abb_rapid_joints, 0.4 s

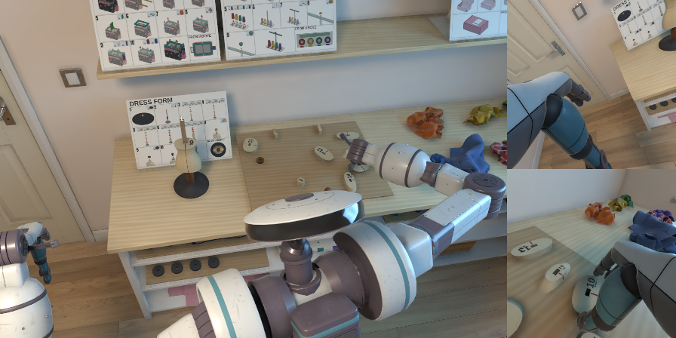R joints 89 80 -76 106 38 -80 127, 682 -621 842, 31 1 -95, 10 -99 2, 53, tips 21 13 153, 21 118 156, 9 55 79. L joints 27 60 46 120 71 -103 7, 503 596 1106, 0 0 -100, -100 0 0, 119, tips 22 14 152, 30 -130 154, 6 -130 154. Torso joints 410. Base. Camera -305 301 2150, 63 -27 -73, -38 -92 1
T_ROB_R: MoveAbsJ [88.9,79.5,-76.0,106.4,37.9,-79.7,126.8], vmax, fine, tool0;
T_ROB_R: g_MoveTo 53.2;
T_ROB_R: Set_thumb [21.3,13.0,153.4];
T_ROB_R: Set_index [21.3,117.8,156.1];
T_ROB_R: Set_middle [8.6,55.5,79.1];
T_ROB_L: MoveAbsJ [27.2,60.3,45.8,119.8,71.4,-103.1,7.4], vmax, fine, tool0;
T_ROB_L: g_MoveTo 119.0;
T_ROB_L: Set_thumb [21.5,13.7,151.9];
T_ROB_L: Set_index [29.9,-129.7,153.6];
T_ROB_L: Set_middle [5.8,-130.2,154.5];
Set_torso [410.3];
Set_base [0.0,0.0,0.0];

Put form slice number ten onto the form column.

T_ROB_R: MoveAbsJ [86.8,89.2,-74.9,109.4,40.7,-54.7,108.7], vmax, fine, tool0;
T_ROB_R: g_MoveTo 67.6;
T_ROB_R: Set_thumb [21.8,0.1,153.5];
T_ROB_R: Set_index [21.4,125.8,154.5];
T_ROB_R: Set_middle [8.6,53.1,88.7];
T_ROB_L: MoveAbsJ [27.2,60.3,45.7,119.8,71.4,-103.1,7.4], vmax, fine, tool0;
Set_base [0.1,-0.1,0.0];
